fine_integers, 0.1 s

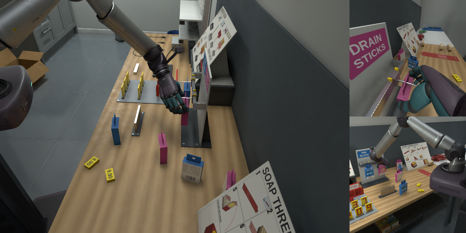R 687 -52 171, 55 -22 -81, -35 -94 1, 64, tips 14 8 124, 21 87 125, 4 87 125, -12 82 122, -28 84 109. Camera 382 -717 702, 29 72 -63, 94 -34 4
68738,-5242,17124,28299,-5136,9257,6381,1417,818,12450,2138,8679,12513,382,8719,12528,-1229,8208,12201,-2765,8360,10911

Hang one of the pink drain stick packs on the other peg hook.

69536,-5583,17052,28294,-5118,9314,4921,1496,2823,12256,2111,7351,12447,393,7890,12446,-1232,8189,12199,-2764,8364,10909
